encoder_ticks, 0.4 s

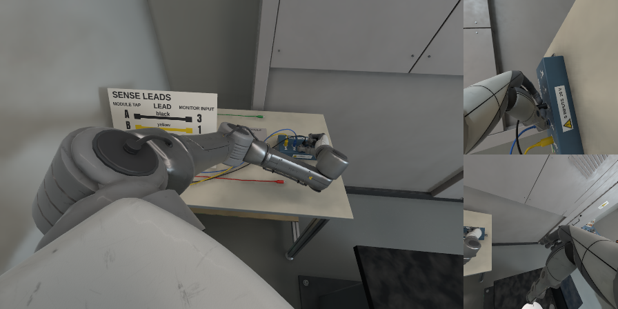R joints 94 62 -45 107 -100 103 -117, 544 -144 558, 0 0 -100, 100 0 0, 104, tips 9 -10 133, 25 112 135, 7 113 135, -11 113 131. L joints 48 26 -75 68 -5 -87 48, 735 265 57, 7 83 -56, -100 6 -3, 5, tips 17 -35 122, 19 -64 123, 7 -48 68, -11 -46 60. Torso joints 862. Base. Head 46 51. Camera 110 54 705, 44 46 -77, 72 -70 0
3115,2751,1535,3270,912,3225,712,104,9,-10,133,25,112,135,7,113,135,-11,113,131,2592,2342,1200,2819,1987,1062,2591,5,17,-35,122,19,-64,123,7,-48,68,-11,-46,60,862,0,0,2048,2569,2623

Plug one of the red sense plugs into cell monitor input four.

3114,2751,1535,3270,912,3224,712,104,9,-10,133,25,112,135,7,113,135,-11,113,131,2592,2342,1200,2818,1987,1063,2591,14,16,-29,122,18,-73,123,7,-47,79,-11,-43,70,862,0,0,2048,2568,2623
